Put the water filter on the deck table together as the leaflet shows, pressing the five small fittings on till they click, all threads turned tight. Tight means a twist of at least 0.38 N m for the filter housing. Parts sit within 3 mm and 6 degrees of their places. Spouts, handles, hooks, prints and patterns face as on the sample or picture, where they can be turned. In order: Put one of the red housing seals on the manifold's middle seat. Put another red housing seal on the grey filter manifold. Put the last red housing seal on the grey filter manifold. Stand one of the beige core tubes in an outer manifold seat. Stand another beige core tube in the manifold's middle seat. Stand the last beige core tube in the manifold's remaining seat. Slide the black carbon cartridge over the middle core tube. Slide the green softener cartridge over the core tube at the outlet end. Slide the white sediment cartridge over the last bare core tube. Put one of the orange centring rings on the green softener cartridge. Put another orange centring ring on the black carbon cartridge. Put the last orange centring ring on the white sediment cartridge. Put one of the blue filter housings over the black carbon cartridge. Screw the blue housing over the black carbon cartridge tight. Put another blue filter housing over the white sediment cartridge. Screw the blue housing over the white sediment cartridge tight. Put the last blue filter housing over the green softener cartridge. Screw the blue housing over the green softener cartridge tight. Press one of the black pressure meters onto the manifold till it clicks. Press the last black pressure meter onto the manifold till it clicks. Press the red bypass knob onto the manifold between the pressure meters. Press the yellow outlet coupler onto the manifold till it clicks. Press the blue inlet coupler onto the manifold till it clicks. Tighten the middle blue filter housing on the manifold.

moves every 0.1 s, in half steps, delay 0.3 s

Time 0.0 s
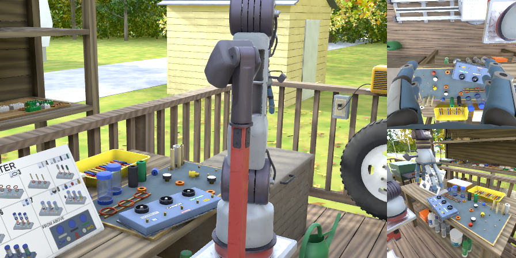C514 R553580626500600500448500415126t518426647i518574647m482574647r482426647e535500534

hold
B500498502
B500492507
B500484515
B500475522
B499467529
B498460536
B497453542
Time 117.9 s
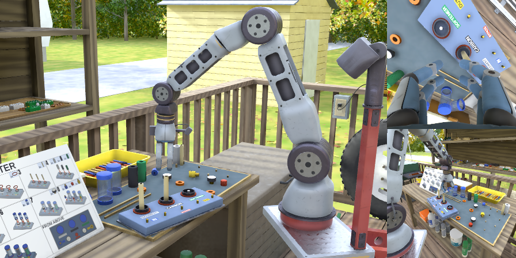C514 R476627629497600502505502400030t519477647i518523647m482523646r482477647e550508602

R509506572498574499500
R507504573500574500500
R509506572499574502500
R509504572499574502500
R509504572498574499500
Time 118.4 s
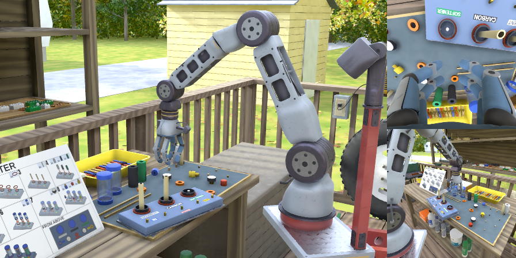C514 R479628650498600501435500424031t519477647i518523647m482523646r482477647e549511611

R509504572498574499500
R509506572499574502500
R509506572499574502500
R509504572498574499500
R509504574498574499500
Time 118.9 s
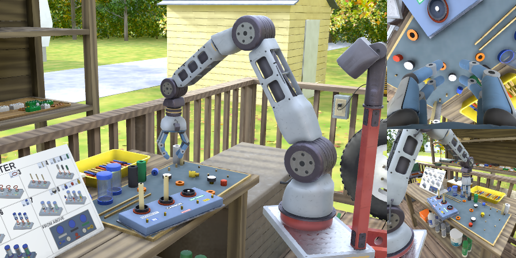C514 R482629670498600501402499482031t519477647i518523647m482523646r482477647e546514620

R509504572500574500500
R509504572500574500500
R509506572500574500500
R509506572500574500500
R508504571500574500500
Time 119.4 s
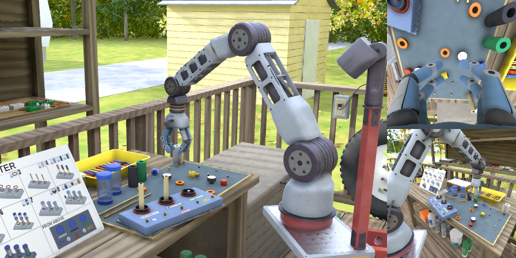C514 R484630689499600501412499548031t519477647i518523647m482523646r482477647e545520630

R509504572499574502500
R509504572499574502500
R509504572500574500500
R509506572500574500500
R509506572500574500500
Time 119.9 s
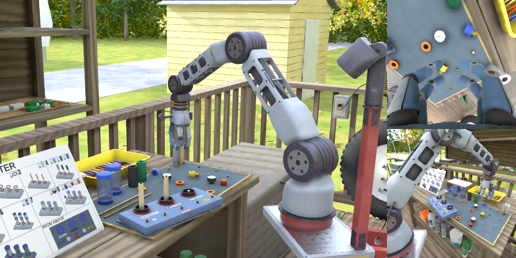C514 R487631708499600500463499593031t519477647i518523647m482523646r482477647e543527642

R509504572498574499500
R508504571500574500500
R509504566500568500500
R506504556500558500500
R505504539500542500500
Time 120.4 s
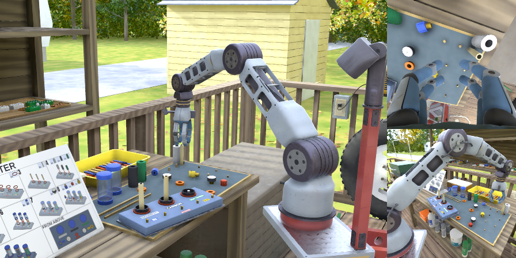C514 R489633727500600500530500595031t519477647i518523647m482523646r482477647e542537654

R503502524500526500500
R502500513502512501500
R500500506500506500500
hold
hold
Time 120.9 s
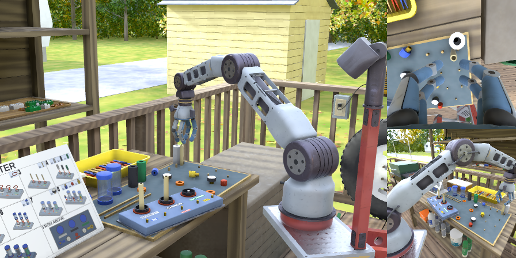C514 R491633738500600499564501576031t519477647i518523647m482523646r482477647e541547662

hold
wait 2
R502516501
R501530502
R501540502
R499540502502500501500t500502500i500498500m500499500r500502500
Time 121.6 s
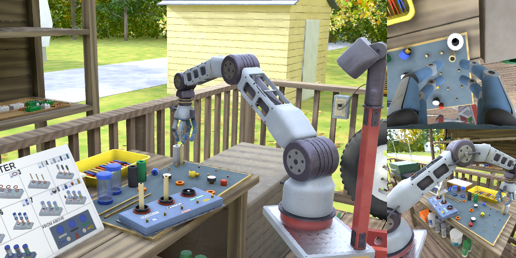C514 R491633739500600499566501575031t519477647i518523647m482523646r482477647e541548662

R499534502t500501500i500499500
R500524500t500508497i500488496m500488496r500512496
R500512500t500501500i500499500m500499500r500501500
Rt500501500i500499500m500499500r500502500
Rt500508498i500489497m500490497r500511497
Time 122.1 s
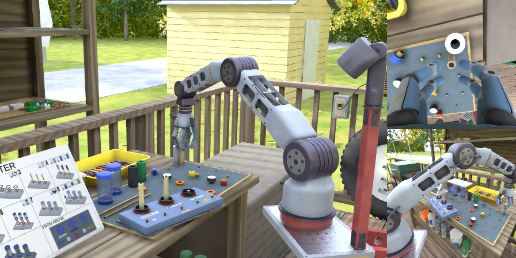C514 R491642739500600500566500575029t519477647i518522647m482523646r482477647e540550664

R500500500t500499501i500501501m500501501r500499501
Rt500503499i500495499m500496499r500504499
Rt500496501i500507502m500506502r500492502
Rt500498501i500505501r500495501
Rt500501501i500500501m500500501r500501501
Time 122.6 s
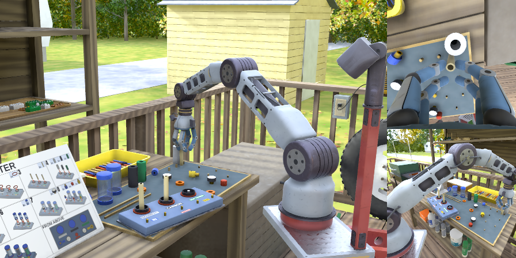C514 R491644739500600500566500575014t519484645i518514645m482515644r482487645e540551664

Rt500503501i500496501m500497501
R499500498t500505500i500496500
Rt500505500i500495500m500496500r500505500
Rt500505500i500495500m500495500r500504500
Rt499500500i500499500m500495500r500504500
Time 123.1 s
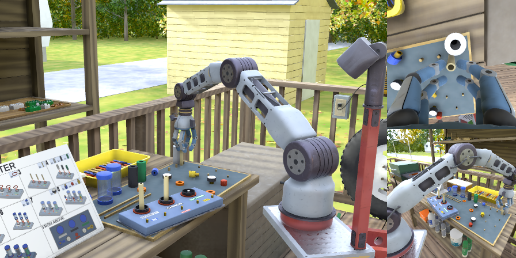C514 R491644739500600500566500575020t519482646i518518646m482518646r482483646e540551664

Rm500495500r500505500
Rt500499499m500495500
Rm500495500r500505500
Rm500495500r500505500
Rt500504499i500494498m500496498r500504498
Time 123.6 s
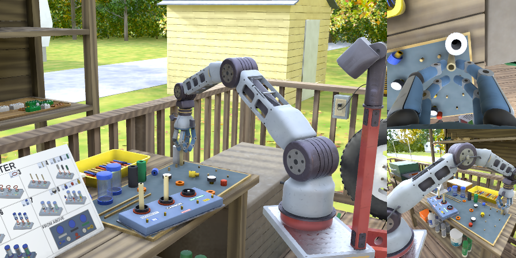C514 R491644739500600500566500575014t518485647i518515647m482511647r482490646e540551664

Rt500509497i500487495m500490495r500510495
Rt500514494i500480491m500483490r500517490
Rt500519490i500472485m500475484r500525484
Rt500522489i500469482m500471481r500529481
Rt500522489i500468481m500471481r500529481
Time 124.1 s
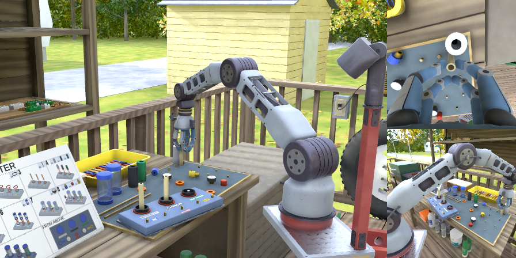C514 R491644739500600500566500575013t518485646i518514647m482507647r482494647e540551664

hold
hold
R500482492
R502468480
R505466449
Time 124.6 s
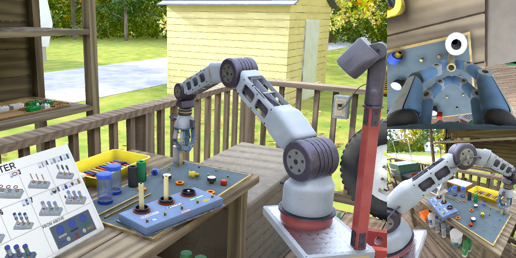C514 R491644739500600500566500575009t518488646i518512646m482505645r482495645e540551664

R508476419502500501500
R510480392
R511486382502500501500
R513488376502500501500
R513488376502500501500
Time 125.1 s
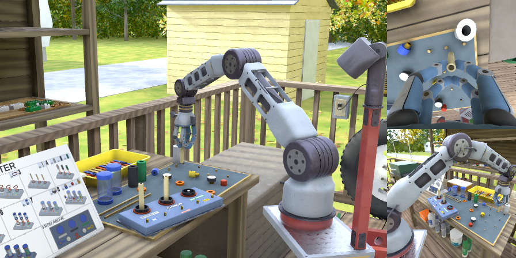C514 R492638729499600501566500575009t518488646i518512646m482505645r482495645e542540656

R513490376502500501500
R513490376
R513488376502500501500
R510488378
R510490378502500501500
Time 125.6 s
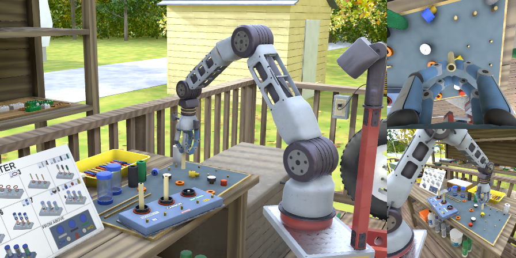C514 R495635697498600504566498575009t518488646i518512646m482505645r482495645e548520635

R513490376
R513488376
R511490380500500500500
R510492390502500501500
R510494405
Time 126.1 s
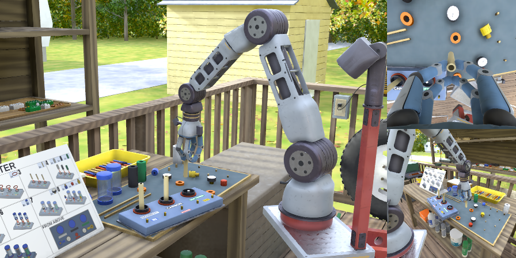C514 R498632664498600506566497575009t518488646i518512646m482505645r482495645e556508615

R507500435499500502500
R503506463
R500508485
R499506496
hold
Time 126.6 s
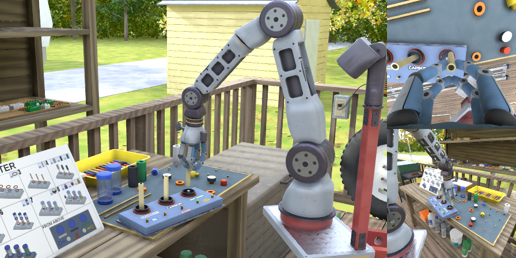C514 R500630639497600508566496575009t518488646i518512646m482505645r482495645e565503601

hold
hold
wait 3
R500500500499500498500
R498500499497500497500
R498502499497500497500
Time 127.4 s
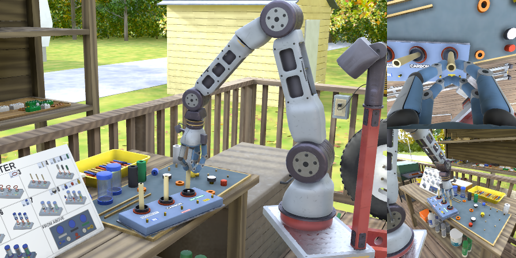C514 R501631636497600507566497575009t518488646i518512646m482505645r482495645e564503601

hold
R501502498496500499500
R501500498496500499500
R498502499497500497500
R498502499497500497500
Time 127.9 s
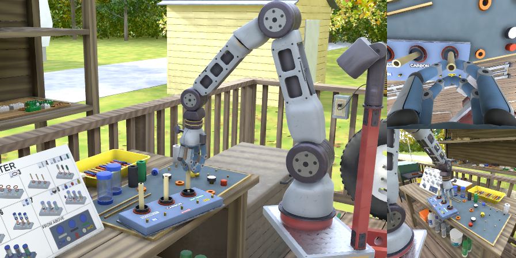C514 R500632636499600506566497575009t518488646i518512646m482505645r482495645e563504601

R498502499497500497500
R501504498
R501508498
R500510500
R500510500
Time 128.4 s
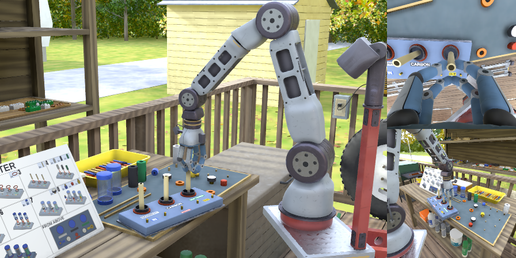C514 R500632635501600502566498575009t518488646i518512646m482505645r482495645e562504602

R500508500
R500508500
hold
hold
Rt500524487i500465479m500468478r500532478
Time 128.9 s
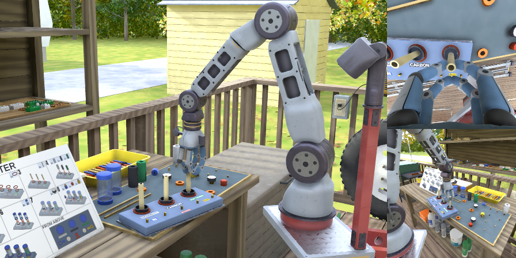C514 R500633635501600503566498575009t518487646i518512646m482505645r482495645e561505603

R502510499t500526486i500463477m500466476r500534476
R502516499t500526485m500466475r500534475
R500518500i500462476
R500520500
R502522499t500525486
R503524497
hold
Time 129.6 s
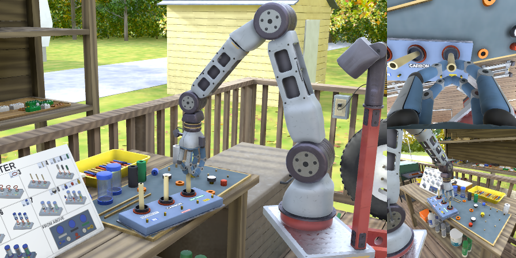C514 R500634635500600503566498575008t518488645i518512645m482505645r482496645e560505603

hold
hold
R504522499t500529482i500457470m500461469r500539469
R504524499t500530481i500456468m500460467r500540467
R505528497
R505530497t500530482
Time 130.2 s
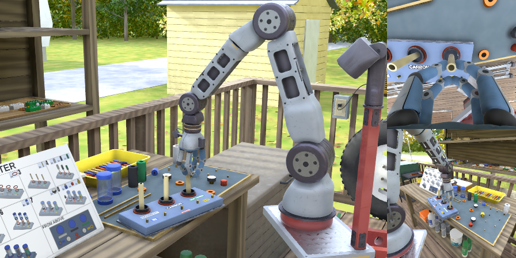C514 R500635635499600503566498575008t518488645i518512645m482505645r482496645e559505603

R505532497i500456469
R505530497
R505528497
hold
hold
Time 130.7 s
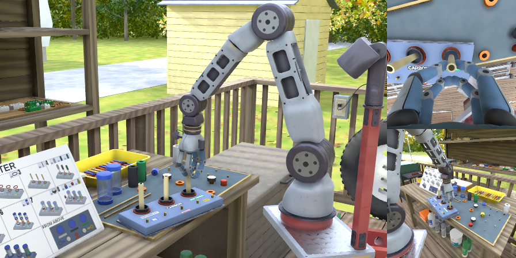C514 R499637635499600504566498575008t518489644i518512645m482505645r482496645e558506604

R505514497t500524487i500465479m500467477r500532477
R505506497t500508497i500486495m500488494r500512494
R505506497t500499500i500499500m500500501r500500501
R502506499497500497500i500499500m500501500r500499500
R502506499i500500499
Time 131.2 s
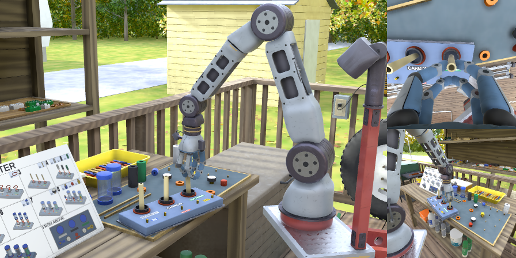C514 R500637635499600503566498575008t518488644i518512645m482505645r482496645e558506604

Rt500500499i500500499m500500499r500500499
Rt500498500i500502500m500502499r500498499
Rt500492501i500507501m500508500r500492500
Rt500489502i500508502m500512501r500488501
Rt500491502i500506501m500511501r500488501
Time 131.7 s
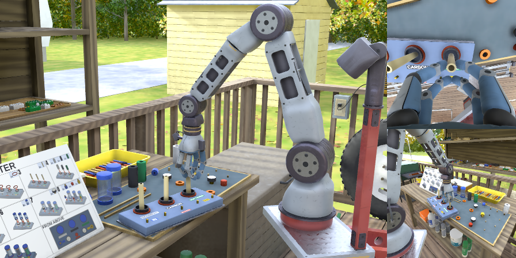C514 R500638635501600502566498575013t518486644i518515645m482508646r482493646e558506604

Rt500499501i500500501m500500501r500500501
Rt500506501i500496501
Rt500510500i500496500m500496500r500504500
R498500501t500504500i500495500m500497500r500502500
Rt500505500i500494500r500501500
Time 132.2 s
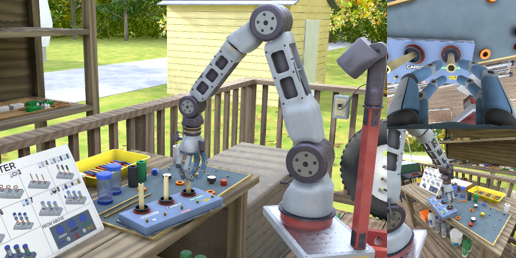C514 R500638635501600502566498575028t518477646i518521647m482517646r482483646e557506604

Rt500502499i500496499m500497499r500503499
Rt500506498i500492497m500492497r500508497
Rt500502500i500499499m500500501r500500501
Rt500502500i500496499m500498500r500501500
Rt500505498i500491497m500496498r500504498
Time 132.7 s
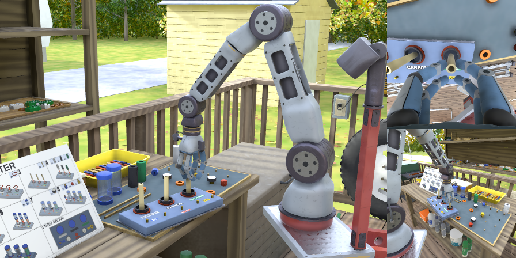C514 R500638635501600502566498575014t518485646i518515647m482512646r482488646e557506605

Rt500508497i500486495m500490495r500510495
Rt500507497i500488495m500492496r500508496
Ri500488496m500495498
Ri500489496
hold
